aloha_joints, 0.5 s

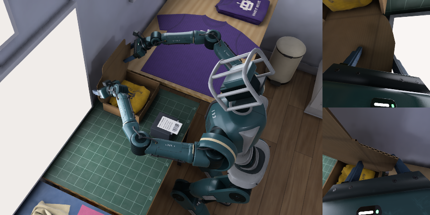R joints 100 37 -109 64 -74 31 -4, 730 -220 193, 70 35 -62, 46 -89 1, 80. L joints 90 21 -90 68 62 -44 -144, 719 53 194, 73 -30 -61, 38 92 1, 79. Torso joints 268. Base. Camera -8 1007 1579, 23 -57 -79, -89 -44 6
[1.574, 0.365, -1.565, 1.186, 1.075, -0.774, -2.509, 0.72, 1.753, 0.645, -1.904, 1.116, -1.286, 0.542, -0.078, 0.72, 0.268, 0.000, 0.000, 0.000]

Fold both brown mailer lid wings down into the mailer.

[1.603, 0.325, -1.582, 1.214, 0.966, -0.926, -2.276, 0.66, 1.913, 0.598, -2.148, 1.221, -1.467, 0.498, 0.374, 0.69, 0.265, 0.000, 0.000, 0.000]
